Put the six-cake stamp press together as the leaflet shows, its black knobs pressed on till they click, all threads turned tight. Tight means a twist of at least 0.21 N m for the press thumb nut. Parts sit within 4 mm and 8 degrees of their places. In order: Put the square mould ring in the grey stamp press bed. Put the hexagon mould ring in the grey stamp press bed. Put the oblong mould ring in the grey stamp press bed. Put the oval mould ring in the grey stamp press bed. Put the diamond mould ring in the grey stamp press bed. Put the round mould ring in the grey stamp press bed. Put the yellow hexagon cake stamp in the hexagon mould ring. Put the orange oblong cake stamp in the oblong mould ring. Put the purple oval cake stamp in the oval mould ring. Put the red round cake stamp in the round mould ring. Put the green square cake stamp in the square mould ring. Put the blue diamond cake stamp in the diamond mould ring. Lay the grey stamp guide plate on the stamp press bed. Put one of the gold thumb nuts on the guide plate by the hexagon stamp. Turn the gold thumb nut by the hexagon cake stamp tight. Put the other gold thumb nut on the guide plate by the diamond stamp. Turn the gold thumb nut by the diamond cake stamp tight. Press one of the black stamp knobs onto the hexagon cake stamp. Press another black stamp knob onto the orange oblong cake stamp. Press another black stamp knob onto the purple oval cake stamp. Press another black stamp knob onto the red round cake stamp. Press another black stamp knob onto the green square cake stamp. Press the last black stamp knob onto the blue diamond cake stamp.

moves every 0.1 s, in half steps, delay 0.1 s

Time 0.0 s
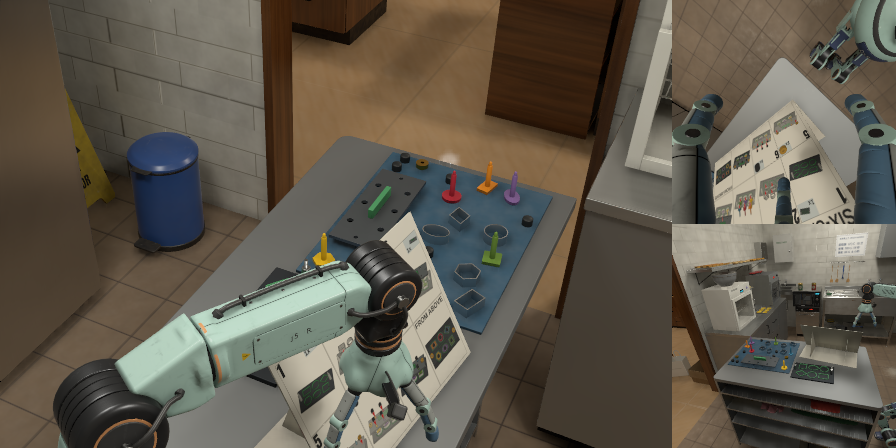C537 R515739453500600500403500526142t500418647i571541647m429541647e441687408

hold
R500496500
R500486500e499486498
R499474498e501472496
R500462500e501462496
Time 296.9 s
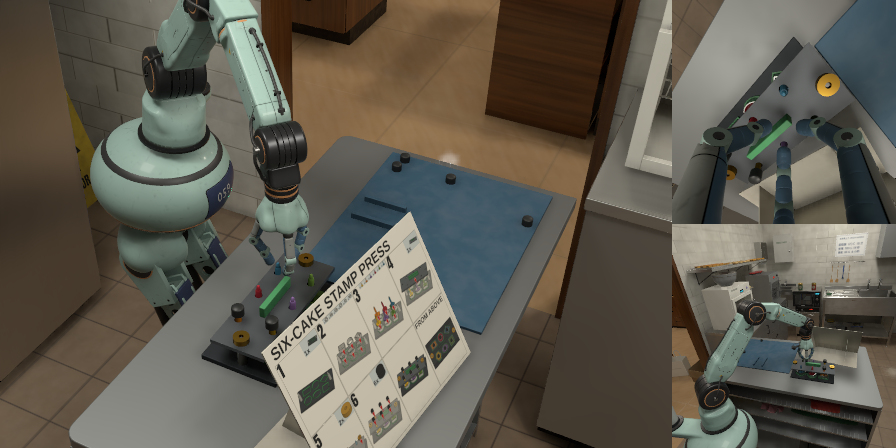C537 R480769575500600499598500481033t500476647i521512646m479512647e445668644

R571498583502484499500
R571500583502484499500
R573500582502484499500
R573502582502484499500
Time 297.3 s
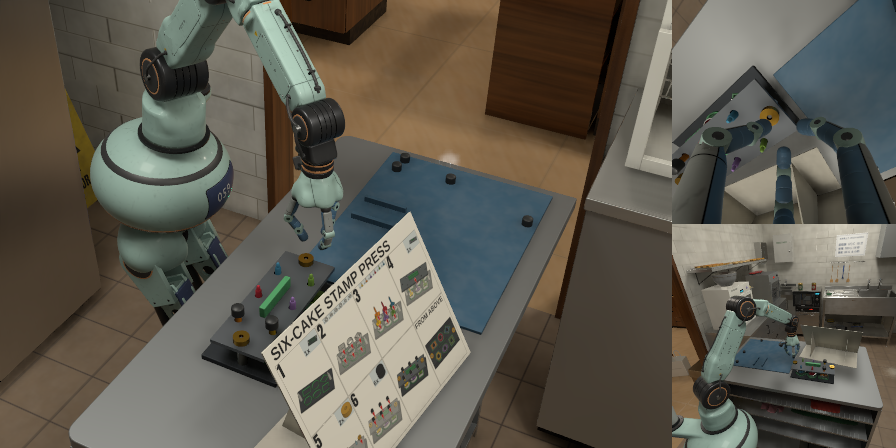C537 R497769596500600499600500495033t500475647i522513647m479512647e451663657

R571502583502484499500
R571504583502484499500
R571504583502484499500
R571504581502486499500
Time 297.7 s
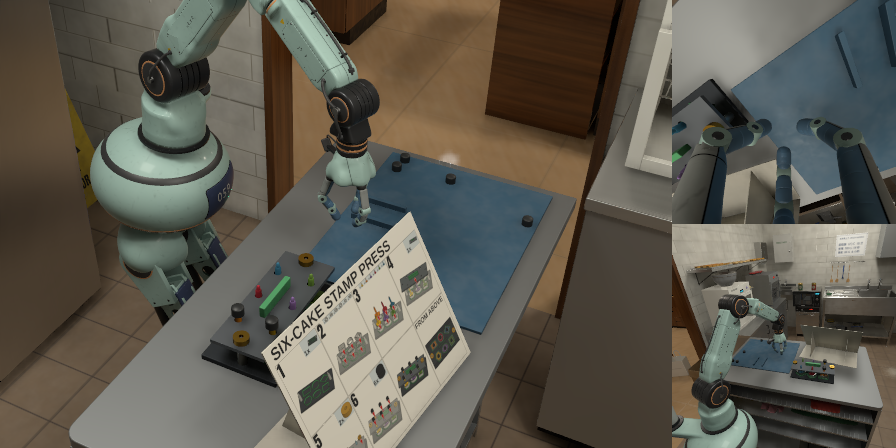C537 R513769615500600499600500507033t500475647i522513647m479512647e456662665

R573506582502486499500
R573508582502484499500
R571508583501484497500
R571510583499484498500
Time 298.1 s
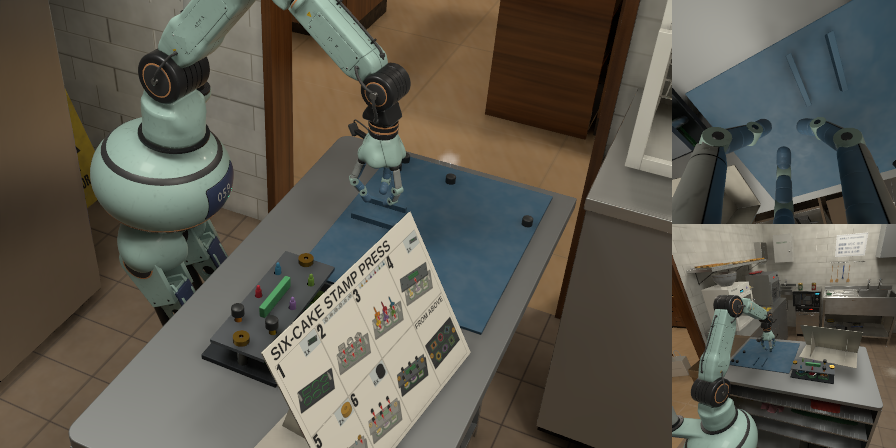C537 R526771631500600500599500517033t500475647i522513647m479512647e462663669

R571510583500484500500
R571512581502484499500
R571514581502484499500
R571516583501484497500
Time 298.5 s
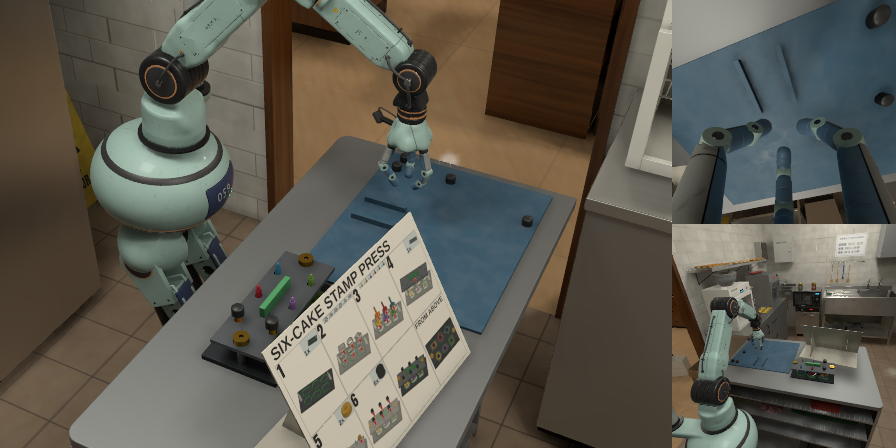C537 R544773651499600500595501530033t500475647i522513647m479512647e472669677

R571518583501486497500
R571520581502486499500
R569524577502490499500
R566528574499492498500
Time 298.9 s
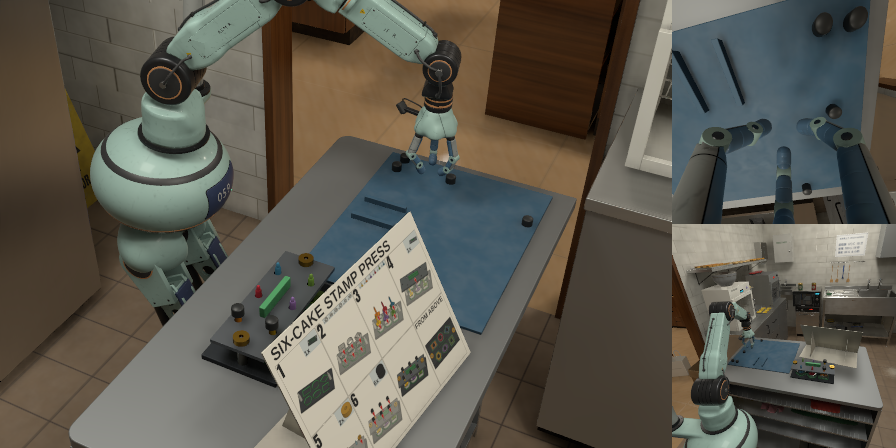C537 R559778670499600500592500539033t500475647i522513647m479512647e482677684

R556532563
R543534551
R528532533502500499500
R515528518
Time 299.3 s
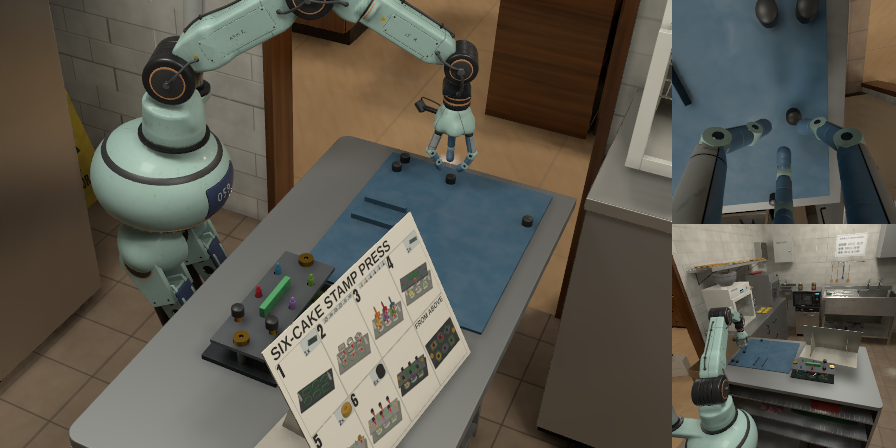C537 R568785681500600500591501541033t500475647i522513647m479512647e490686689

R506518506
hold
hold
hold
hold
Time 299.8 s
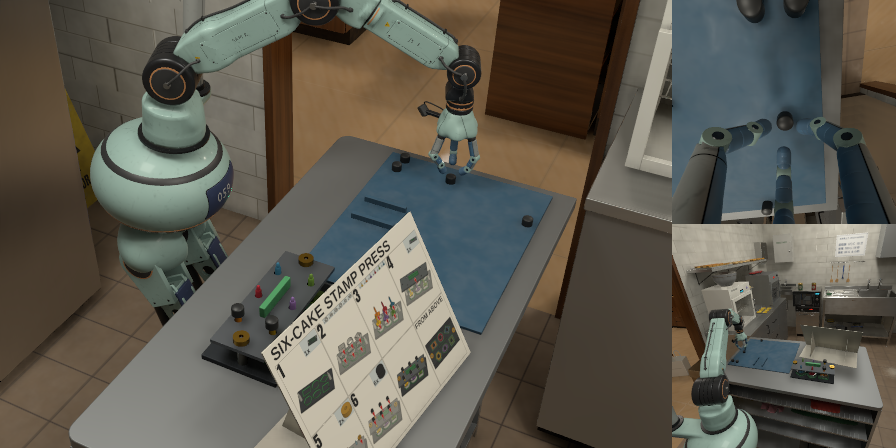C537 R569787682500600500591500541033t500475647i522513647m479512647e491687689

R498510501
R497522503
R499528504
R499528503
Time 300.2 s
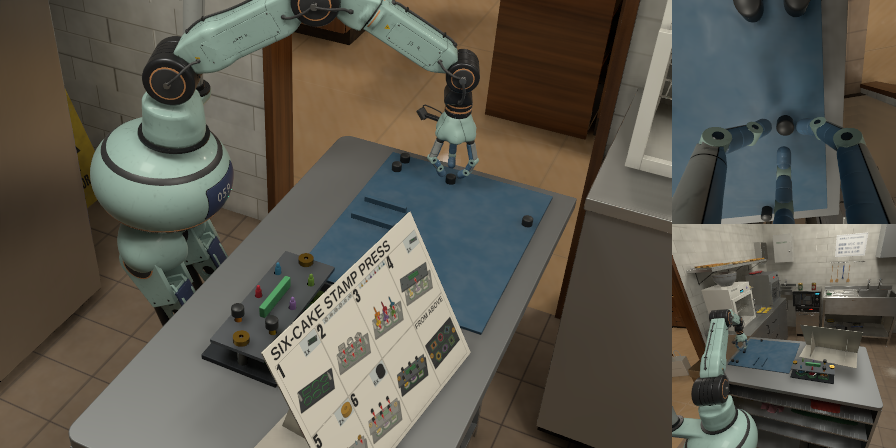C537 R569791682500600500591500541033t500475647i522513647m479512647e492689689

R500526500
R500522500
R500514500
hold
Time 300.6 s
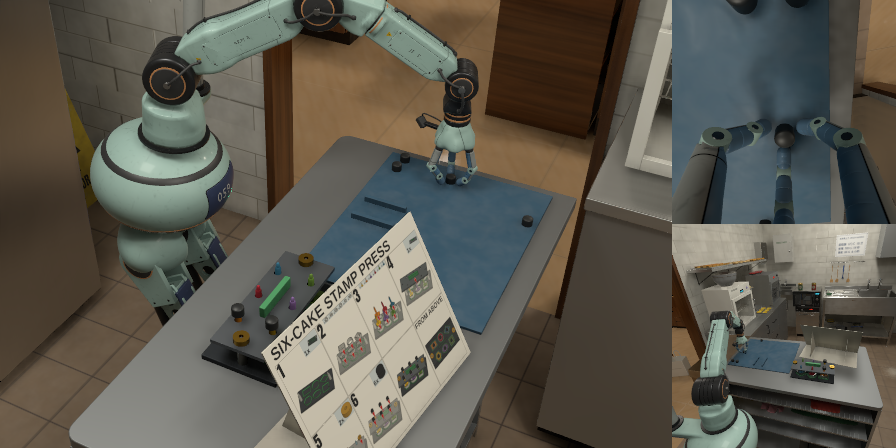C537 R569795683500600500591500541033t500475647i521512647m479512647e493691689

hold
Rt500505500i496497500m504498500
hold
Rt500505500i496497500m504498500
Rt500502500i498499500m502499500
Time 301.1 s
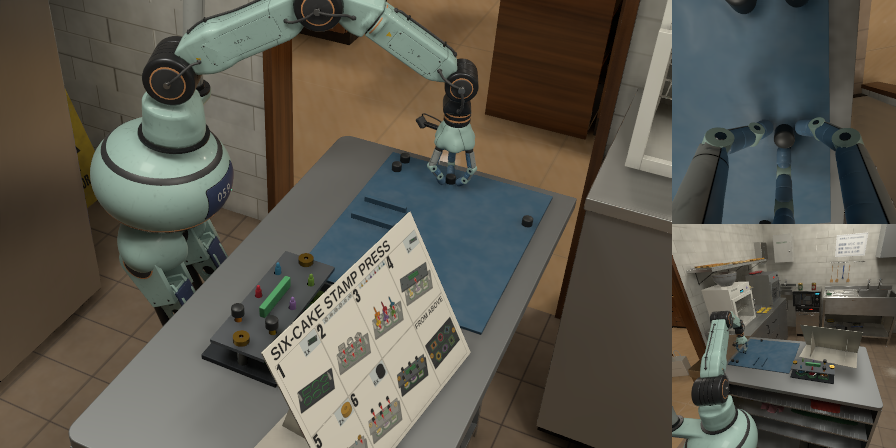C537 R569795683500600500591500541026t500479647i519510647m482511647e493691689

Rt500503499i495498498m505497498
Rt500506498i493496497m507496497
Ri493496497m507496497
hold
hold
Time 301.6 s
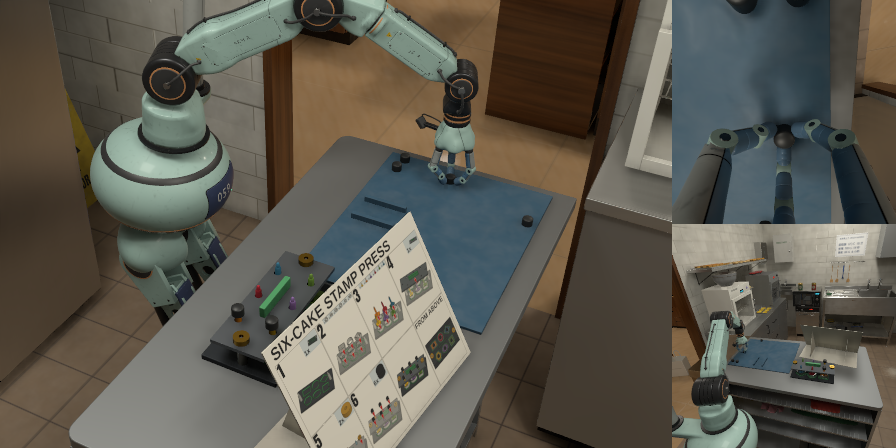C537 R569796682500600500591500541020t500482646i516509646m484509646e493691689

R497482497
R492464488
R475460466
R459466444500498500500
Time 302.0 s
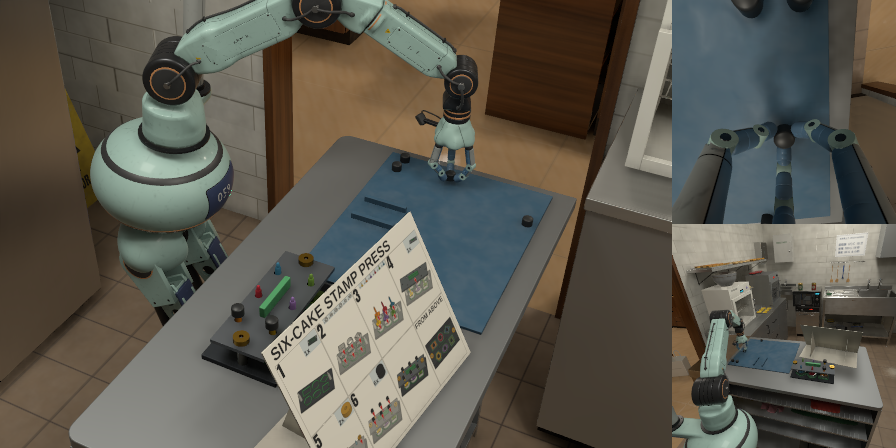C537 R567791681500600500591500541020t500482646i516509646m485509646e490686688

R447468427
R441470417500498500500
R438474414500496500500
R438476414499496503500
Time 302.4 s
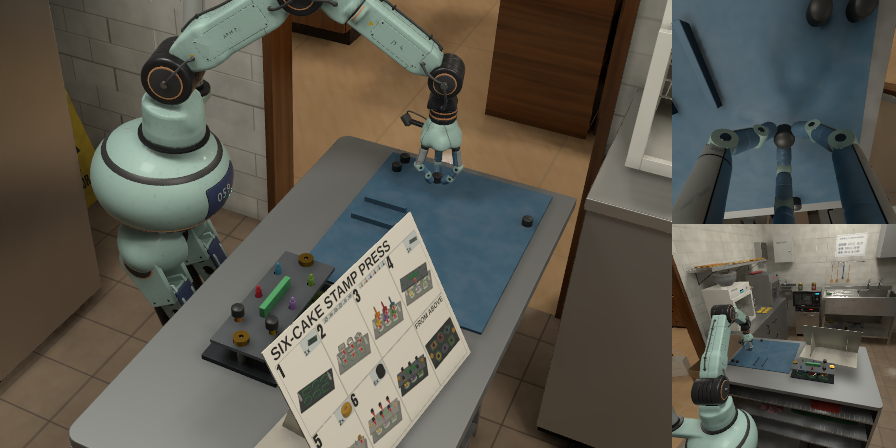C537 R556784664501600500590499543020t500482646i516509646m485509646e481676680

R438478414499496503500
R438480414500496500500
R437480412500496500500
R436480412499496503500
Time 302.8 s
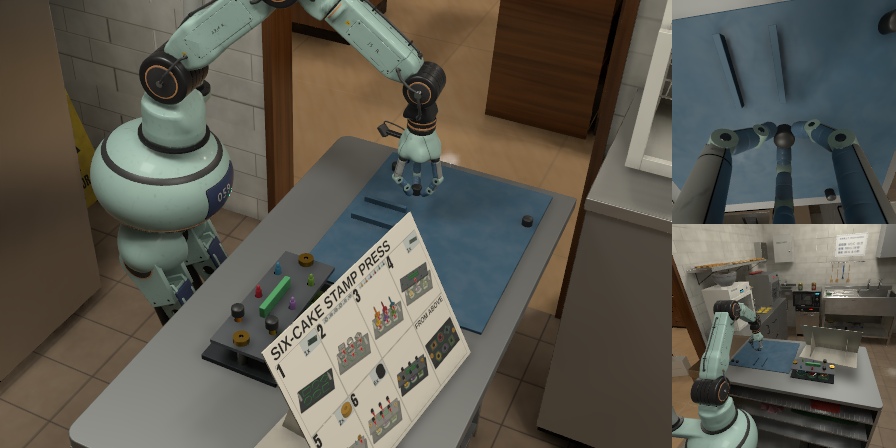C537 R543779645501600501589499546020t500482646i516509646m485509646e472670672

R436482412499496503500
R437482412500496500500
R436484412500496500500
R436484412498494501500
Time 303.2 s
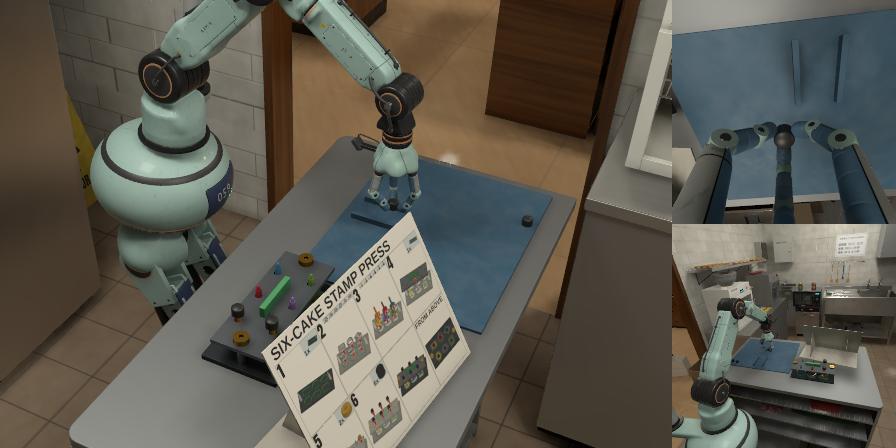C537 R529775625501600501587499548020t500482646i516509646m485509646e465668665

R437484412
R437484412499496503500
R436486412501496502500
R437486412500496500500
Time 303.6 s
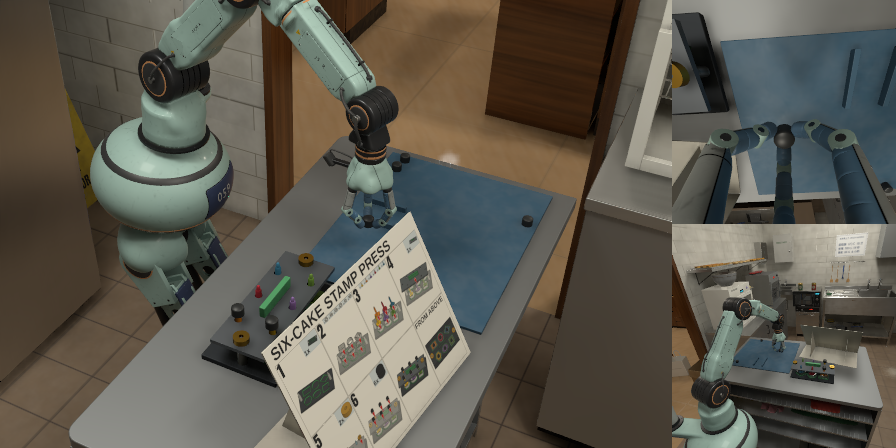C537 R515772605501600501586499552020t500482646i516509646m485509646e459668657

R437488410498496501500
R437488412498496501500
R436490412499496503500
R435490410498496501500
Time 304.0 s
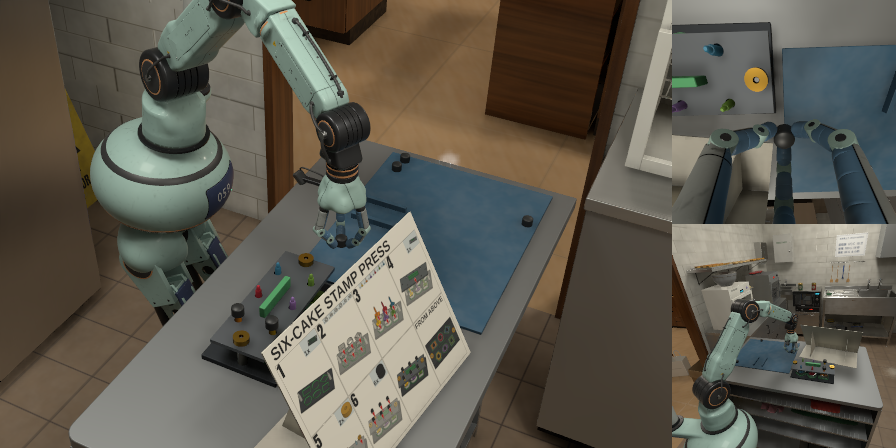C537 R501769586501600501584499554020t500482646i516509646m485509646e454670648

R438494414500496500500
R441494417
R447498427
R456502439498500501500
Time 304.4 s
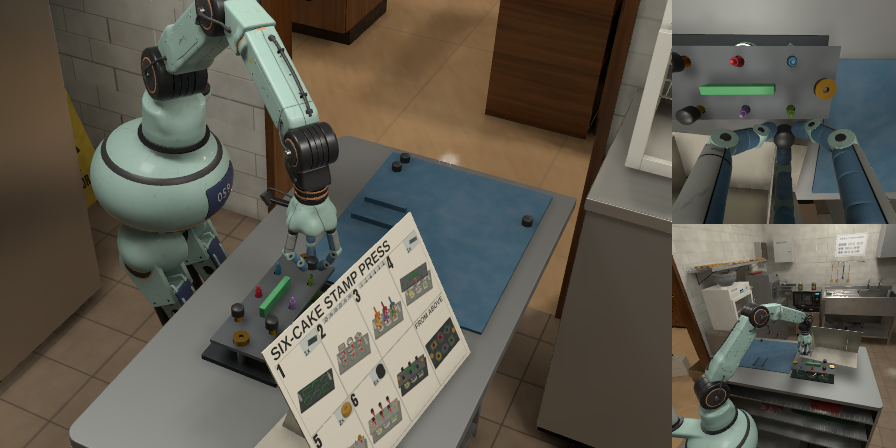C537 R488767567501600502583498556020t500482646i516509646m485509646e449676638

R470508457
R482510472
R491506486
hold
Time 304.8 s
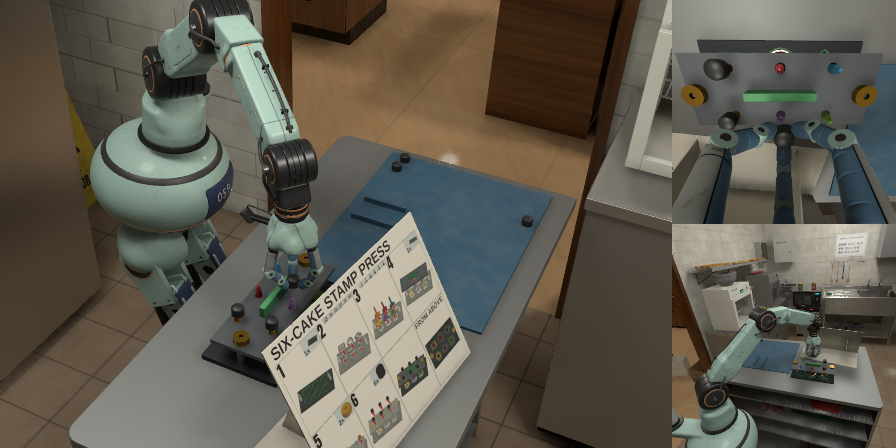C537 R482769558501600501583499556020t500482646i516509646m485509646e448680633

hold
hold
hold
R501510502
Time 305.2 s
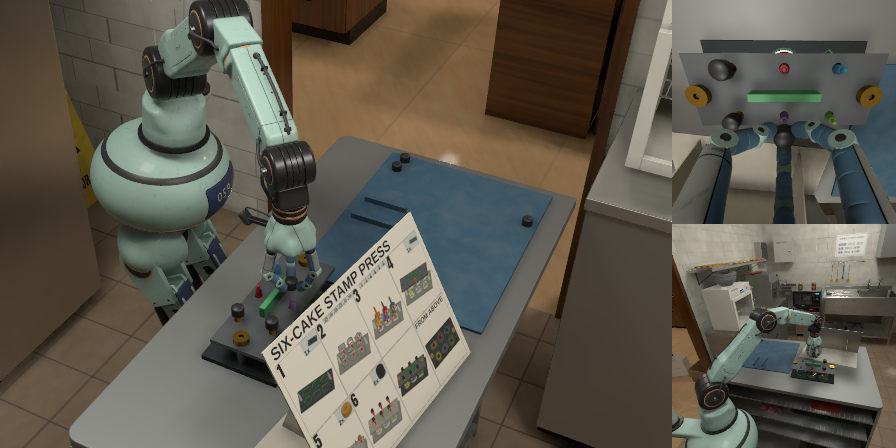C537 R482769558501600501583499556020t500482646i516509646m485509646e448680633

R501520502498498501500
R503526501
R503524501
R501524502
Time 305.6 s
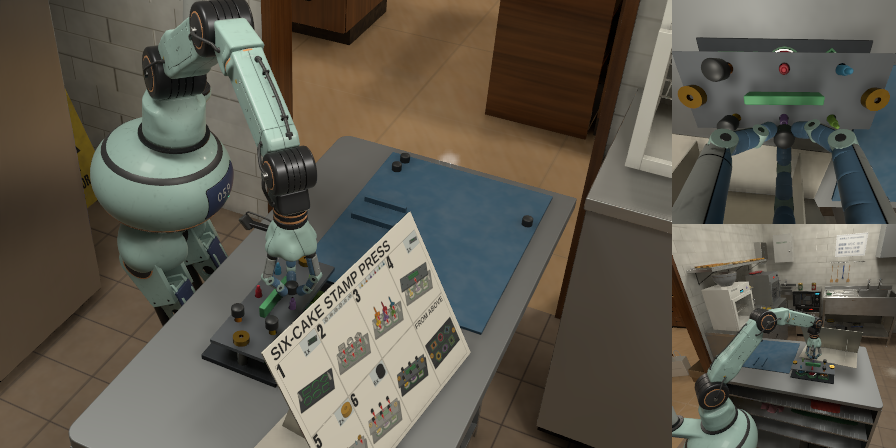C537 R483772558500600500582500557020t500482646i516509646m485509646e448681633

R500520500
R499512498
R500504500
hold
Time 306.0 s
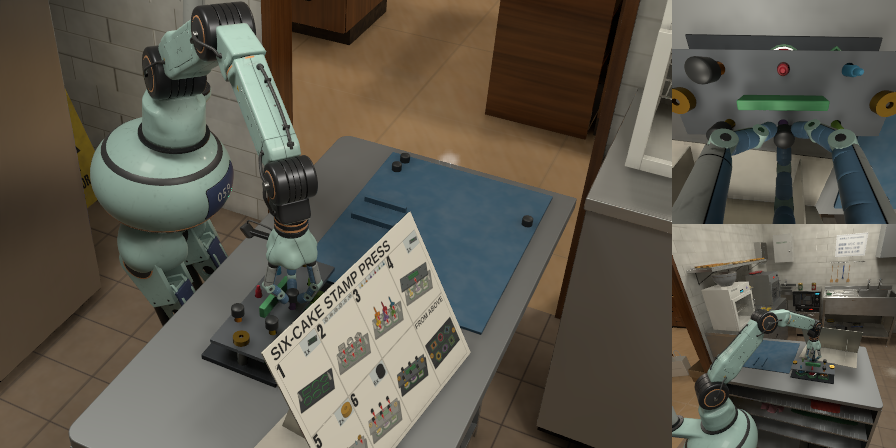C537 R483777558500600500582500557020t500482646i516509646m485509646e449682632

R500500500
Rt500506497i492496496m508496496
Rt500512494i485492492m515492492
Rt500518491i478488487m522488487
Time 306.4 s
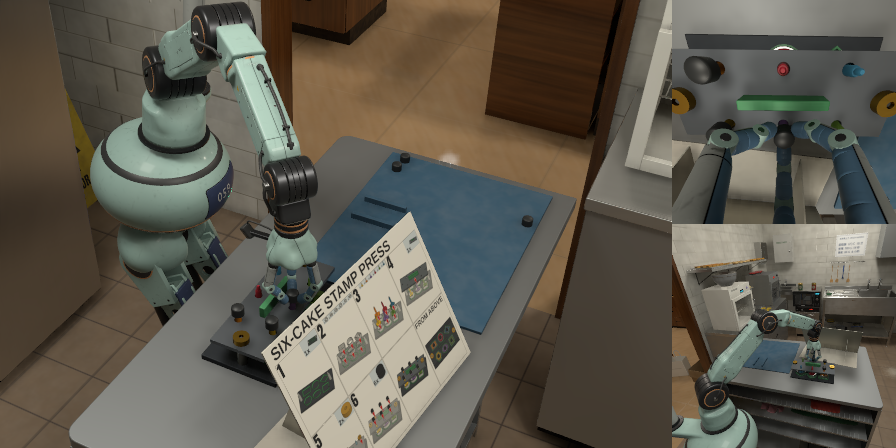C537 R483777559500600500582500557019t500483646i516509646m485509646e449682632

Rt500517491i478487486m522488486
hold
R500504500
R500510500
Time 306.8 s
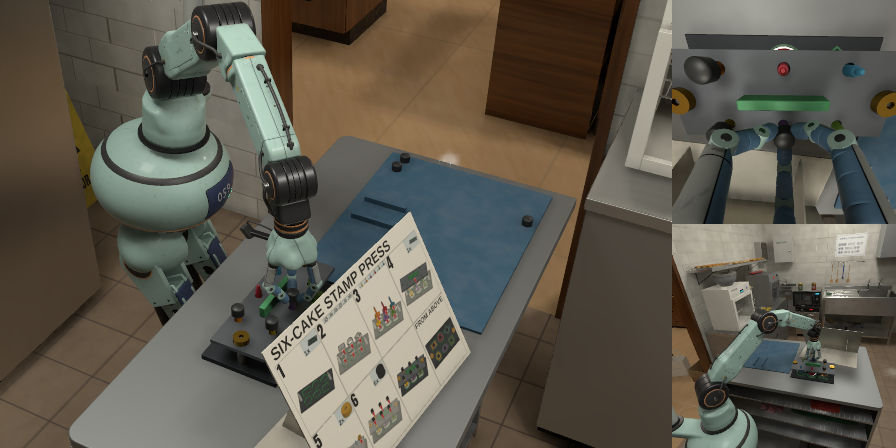C537 R483777559500600500582500557017t500484645i515509645m486509645e449682632

R500512500
R500510500
R500514500
R500518500i480488487m520487487
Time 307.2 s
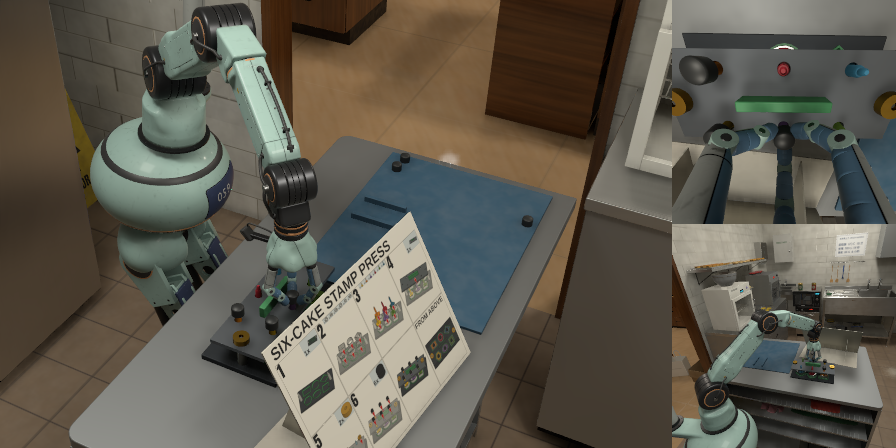C537 R483778558500600500582500557017t500484645i514509645m486509645e449682632

R500520500
R500524500
R501502497500500500500
R500500500
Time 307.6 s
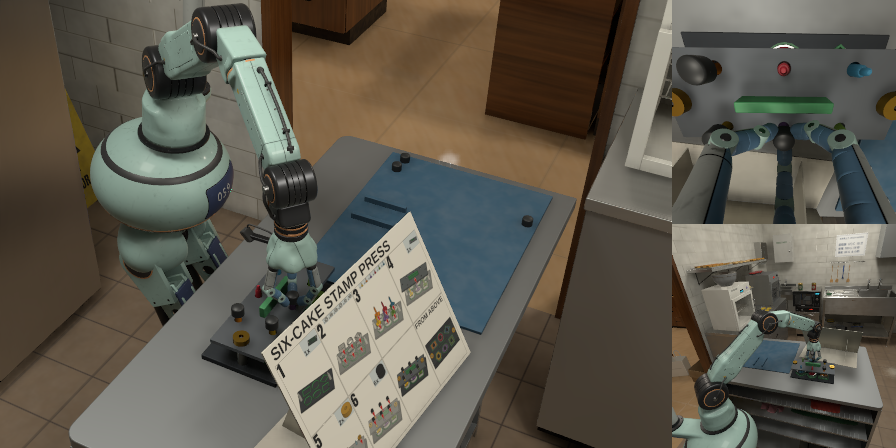C537 R483779558501600499582500557016t500484645i514509644m486509644e449683632

hold
hold
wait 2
Rt500515492i481489488m520489488
Rt500508497i490494495m510494495
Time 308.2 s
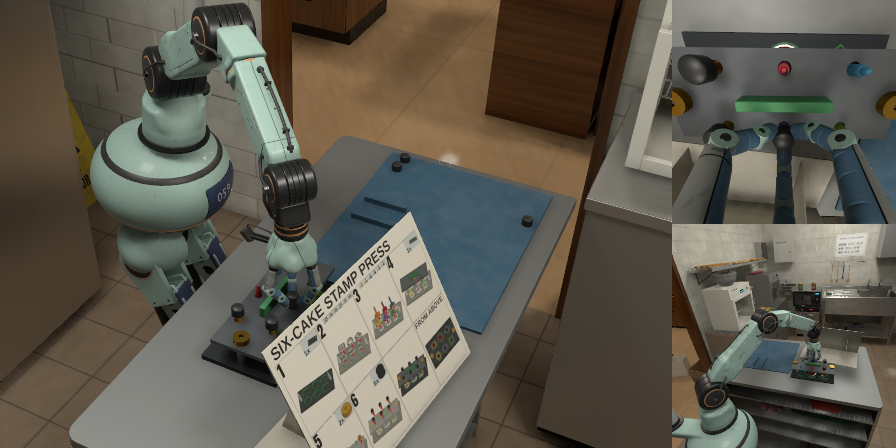C537 R483778558501600499582500557017t500484645i514508644m486508645e449682632

R499502503t500499500i500500501m500500501
R499500503t500498500i502501500m498501500
R500498500503500501500t500496500i503502500m497502500
R500482500
R502464506
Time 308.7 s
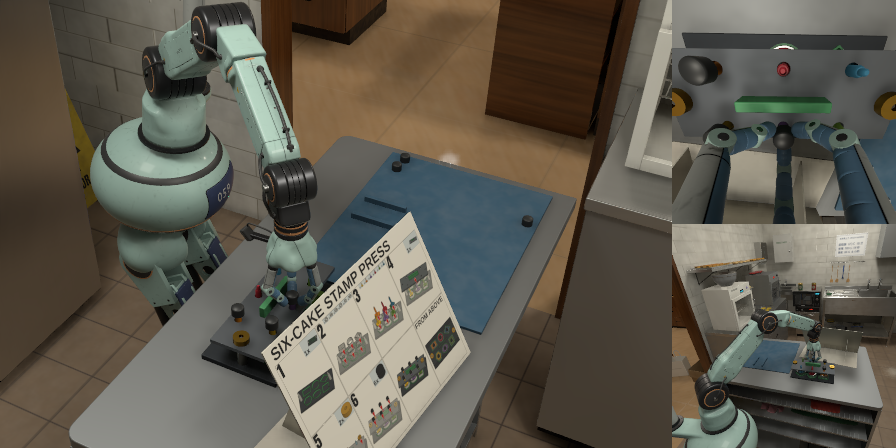C537 R483778559500600500582500557023t500480646i517510645m483510645e449682632

R513458531m499501500
R525466559t500498501i502501501m497501501
R535476583t500497501i503502501m497502501
R541486594500498500500m497502501
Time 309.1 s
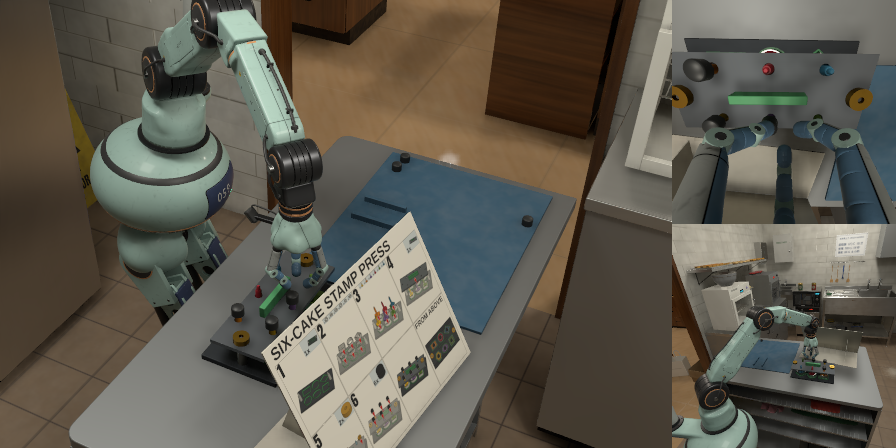C537 R486770567500600500582500557027t500478646i518511645m481511646e449673641

R543492599500496500500t500498500i503501501
R544494601m498501500
R543496599502496499500t500499500
R543498599502494499500m499500500
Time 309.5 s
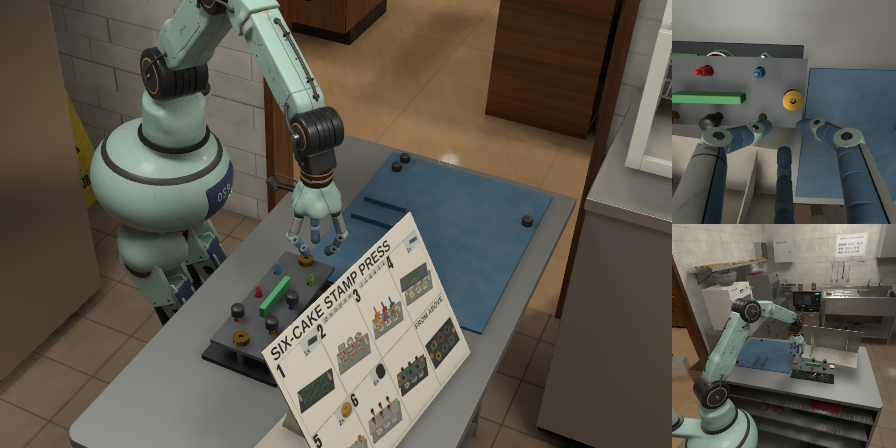C537 R495768589500600499581500559033t500476646i521512646m479513646e451664655

R543500599
R543502599502496499500
R544504601502494499500
R543504599
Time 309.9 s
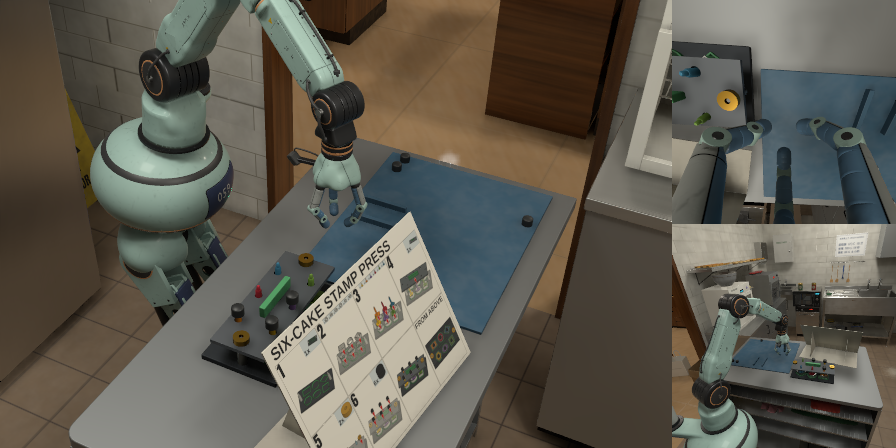C537 R503768609500600499579500561033t500475646i521512646m478513646e452660663

R543506599502496499500
R543506599502496499500
R543508599502496499500
R543510599502494499500
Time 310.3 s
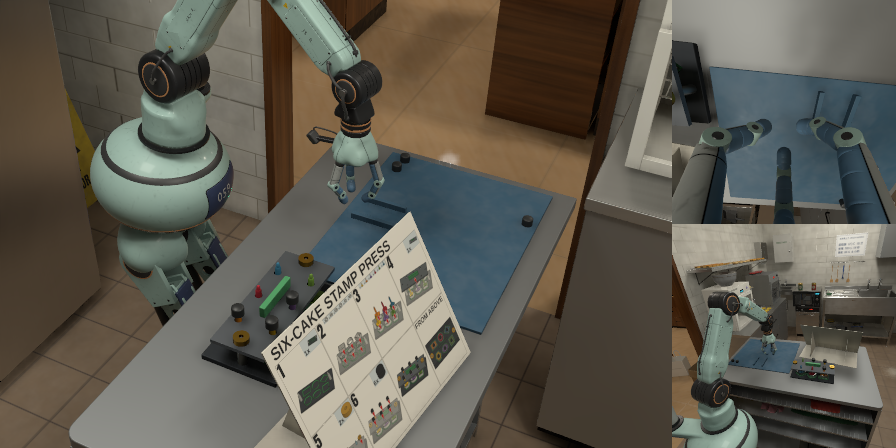C537 R514770634500600499577500564033t500475646i521512646m478513646e454657675

R544512601
R541512600502496499500
R543514599502494499500
R542516597
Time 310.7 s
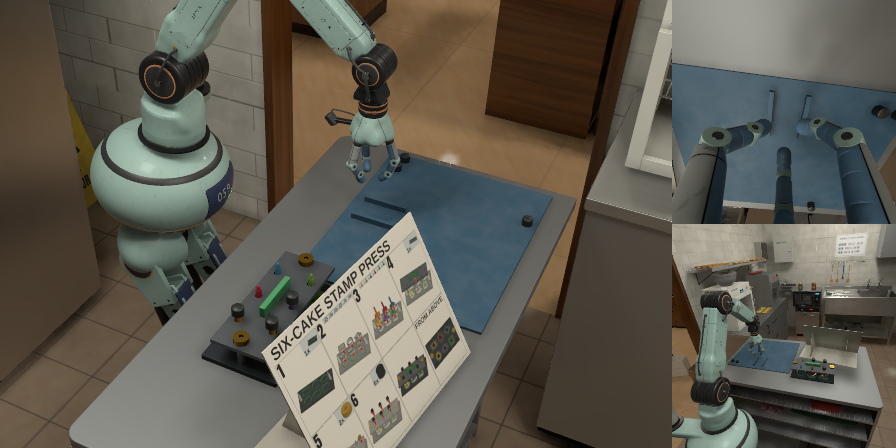C537 R523772656500600499574500567033t500475646i521512646m478513646e458657682

R542520597502496499500
R542522597502496499500
R541528594502496499500
R539532588
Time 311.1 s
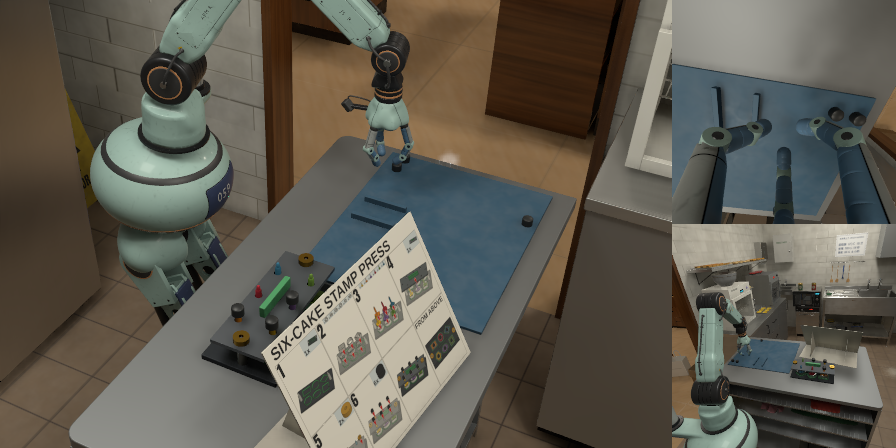C537 R530776675500600499572500569033t500475646i521512646m478512646e463659688

R532534574
R524536557
R516534535
R508528516
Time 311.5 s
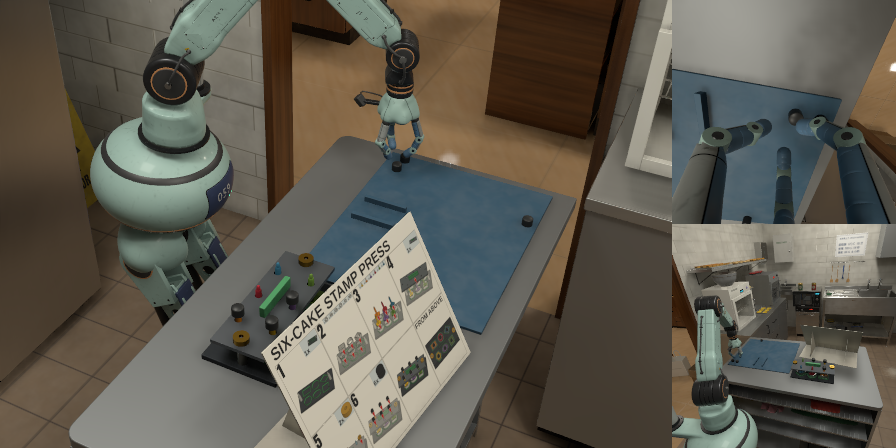C537 R538784693500600500572500570033t500475646i521512646m478513646e472665694

R502516506
hold
hold
hold
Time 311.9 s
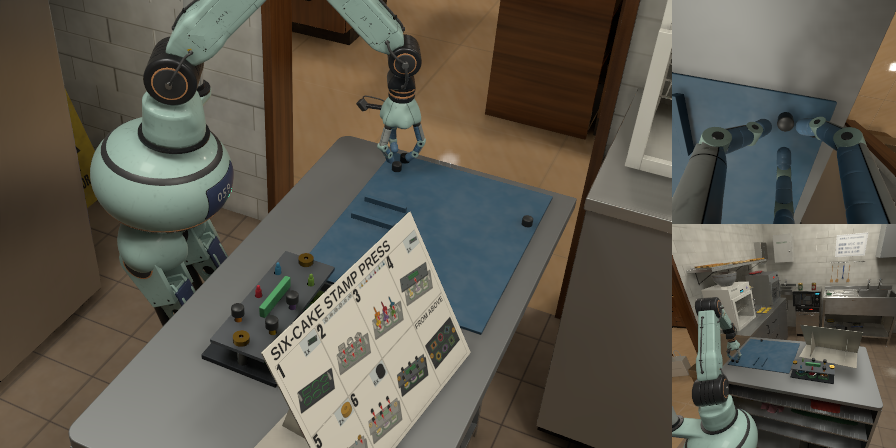C537 R538787694500600500572500570033t500475646i521512646m478513646e473666694

hold
R498512501500498500500
R499524503
R501528502
R501528502
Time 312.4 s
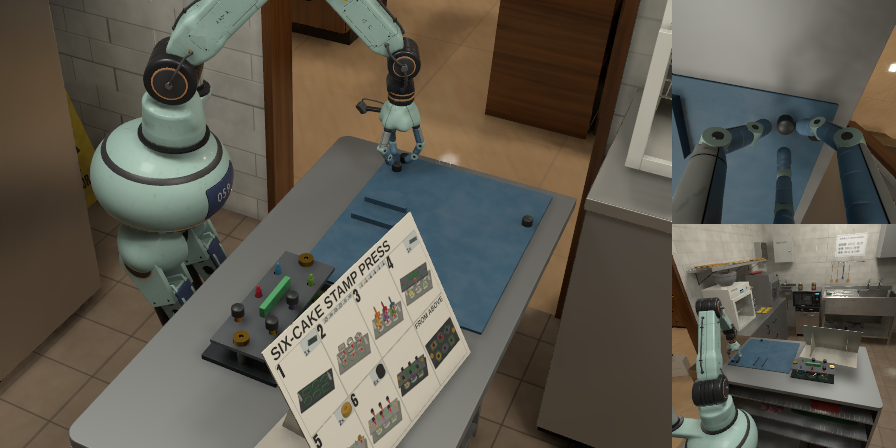C537 R538791694500600500571500570033t500475646i521512646m478513646e475668694

R501526502
R498522501
R500512500
hold
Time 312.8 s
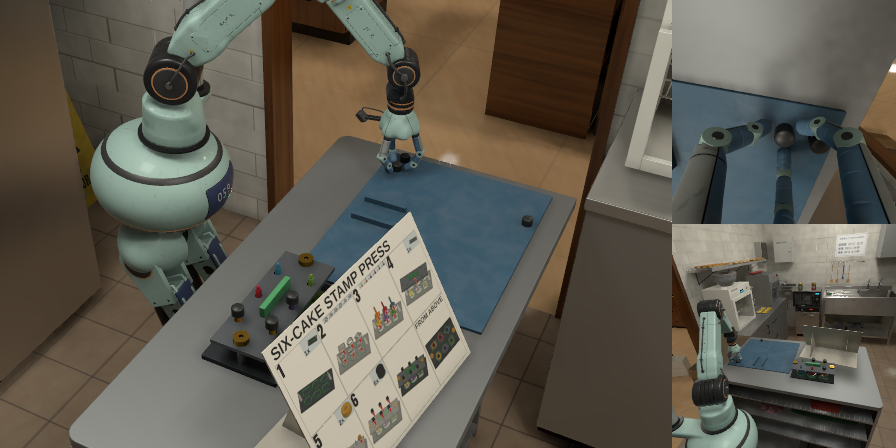C537 R538795694500600500571500570033t500475646i521512646m478513646e477670694

hold
Rt500504500i496498500m504498500
hold
Rt500504500
Rt500504500i496498500m504498500
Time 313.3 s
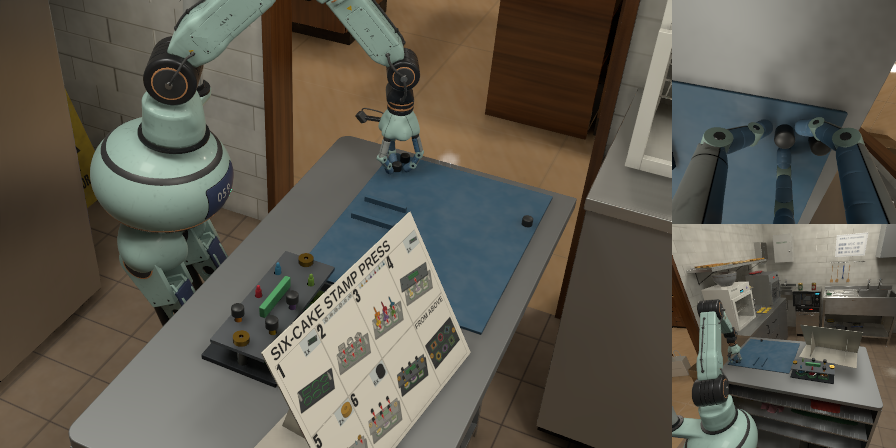C537 R538795694500600500571500570027t500478646i519511646m481511646e477670694

Rt500501500i499499500m501499500
Rt500504499i494497498m506497498
Rt500504498i494497497m506496497
Rt500505498i494497497m506496497
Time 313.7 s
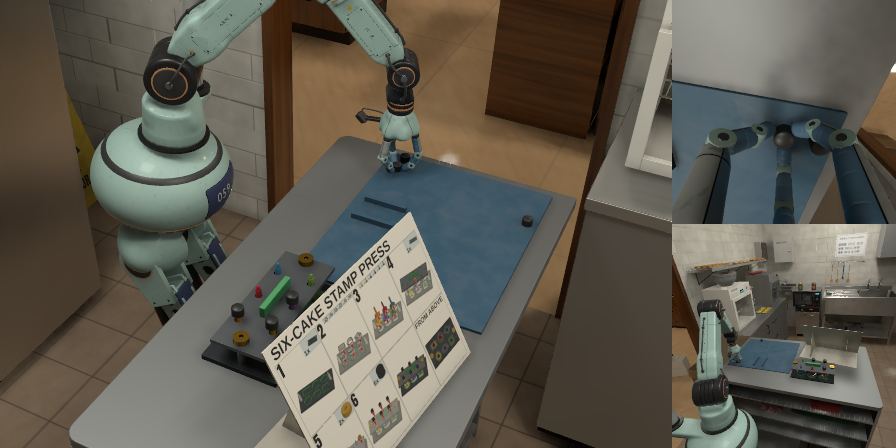C537 R538795694500600500571500570021t500481646i516509646m484509646e477670694

hold
hold
R499484496m506498498
R494466489
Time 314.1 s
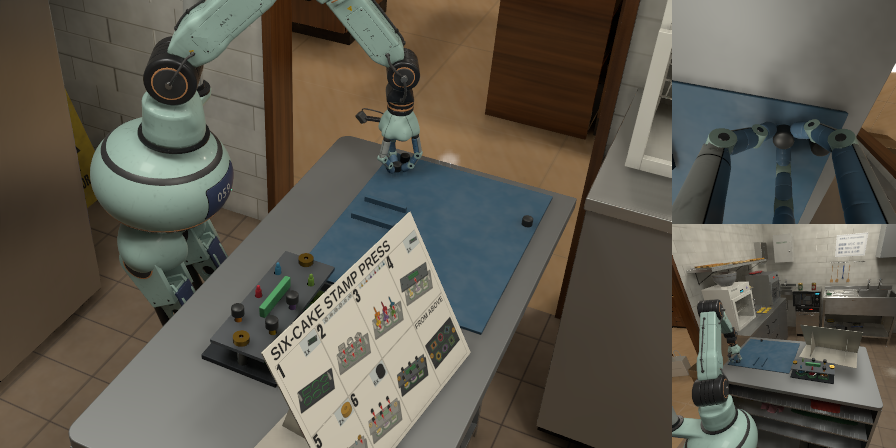C537 R538795694500600500571500570020t500482645i515508645m484509646e477670694

R480460467
R465464442500502500500
R457468424501510502500
R451472415501518502500
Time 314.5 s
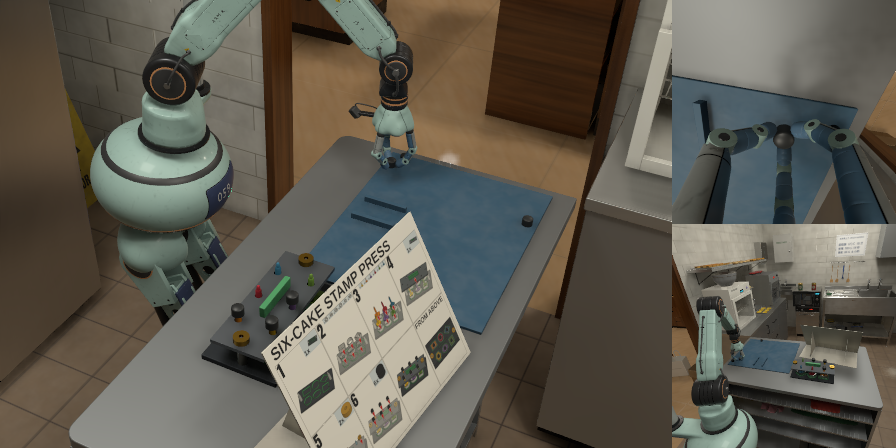C537 R532786683500600501573499568020t500482645i516509645m485509646e469663690

R448474410498524501500
R448476410498528501500
R447478408500532500500
R447480408500532500500
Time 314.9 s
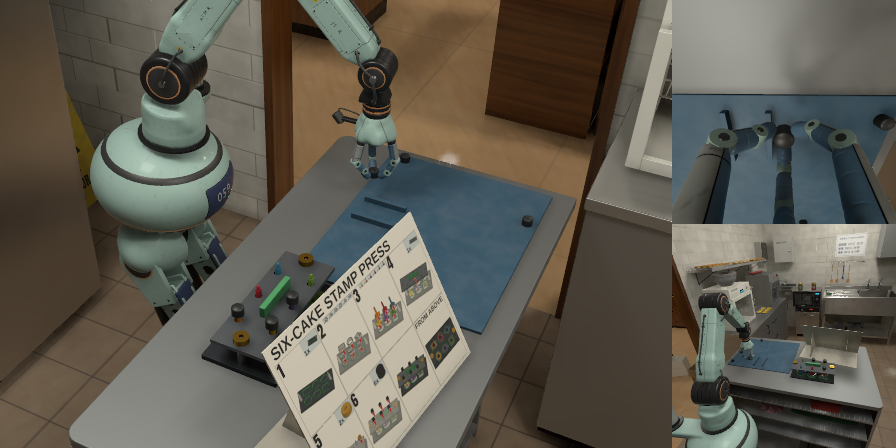C537 R520781663501600501586499551020t500482645i516509645m485509646e460658683

R447480408499532503500
R448480410499532503500
R448482410498532501500
R447484408498532501500
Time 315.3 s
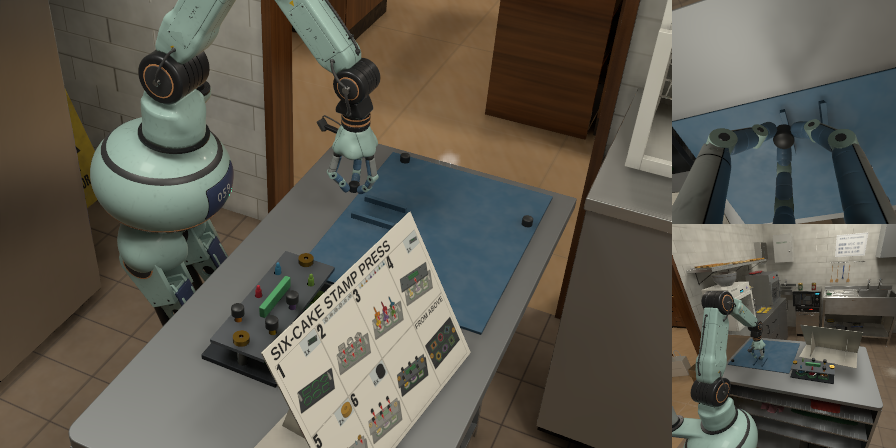C537 R509777643501600501596499529020t500482645i516509645m485509646e453656676

R447484408500532500500
R447482408500532500500
R447484408499532503500
R447486408499532503500
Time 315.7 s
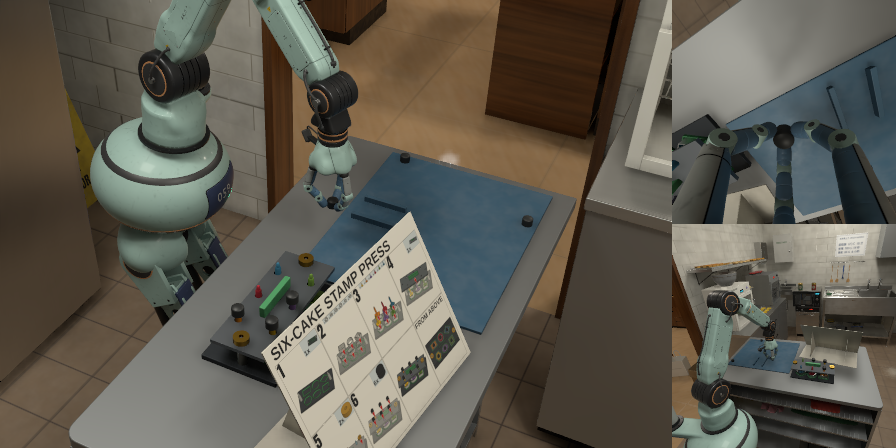C537 R499773625501600501600499508020t500482645i516509645m485509646e449656671

R449486408498532501500
R447486408498532501500
R447488408498530501500
R444490407498530501500
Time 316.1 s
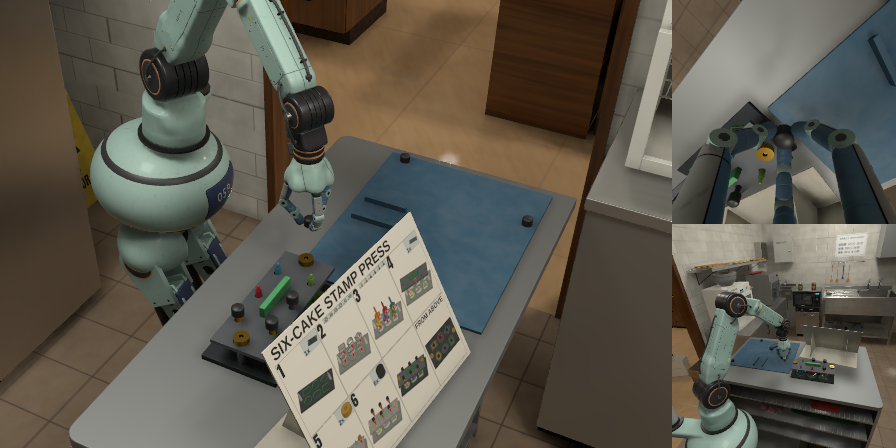C537 R488770604501600501599499484020t500482645i516509645m485509646e446657664

R447490408500532500500
R447490408500530500500
R447492408498524501500
R450496416498516501500
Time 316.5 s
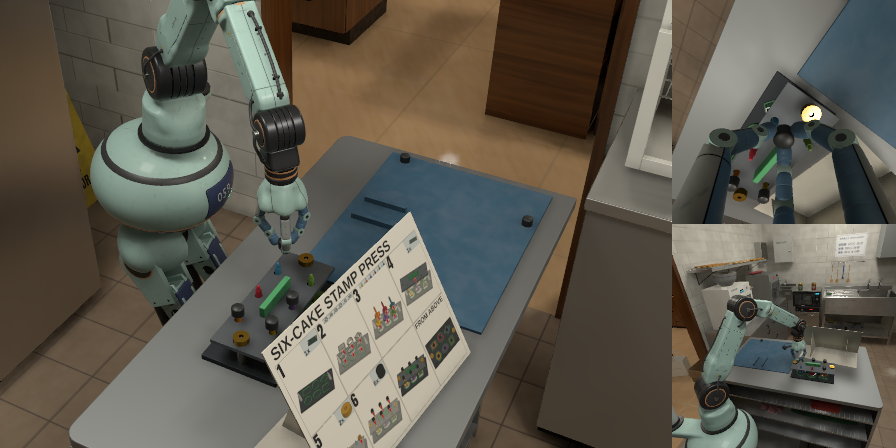C537 R475768581502600501592499460020t500482645i516509645m485509646e442663650

R457498426498508501500
R466502438
R474506456
R484510472
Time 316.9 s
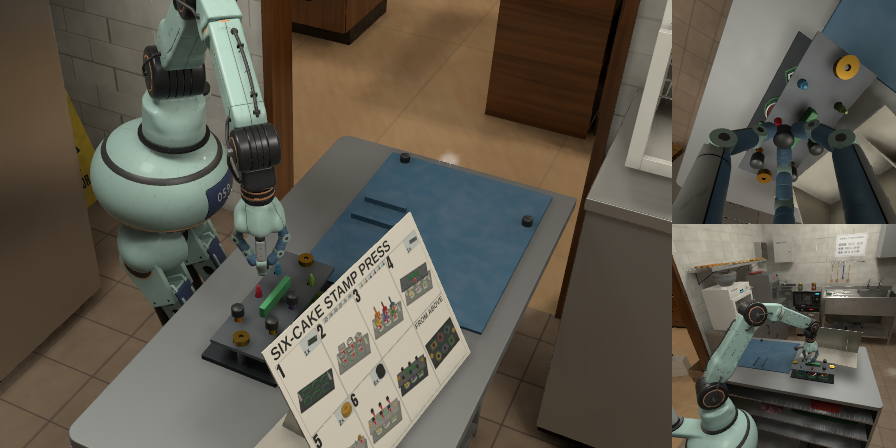C537 R467768568501600501590499457020t500482645i516509645m485509646e440668642

R494506487
hold
hold
R500500500i495498499m505496497
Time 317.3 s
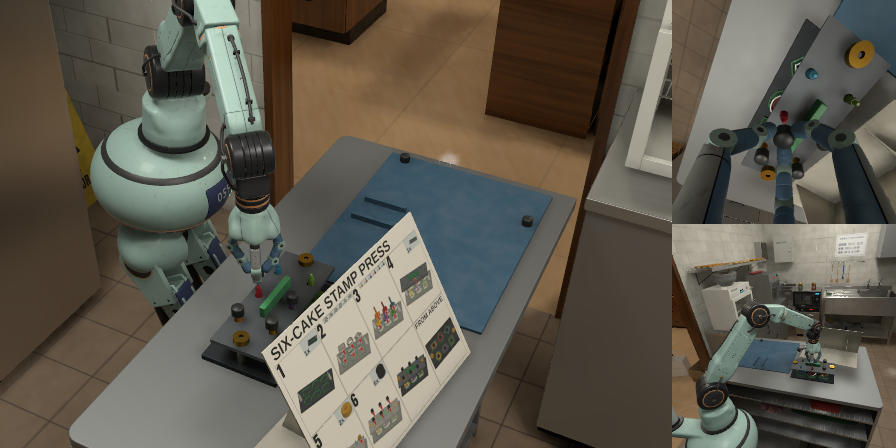C537 R466769566501600500590499457020t500482645i516509645m485509646e440669641

hold
hold
R500510500501502502500t500502500i497499499m503498499
R501520502499502504500
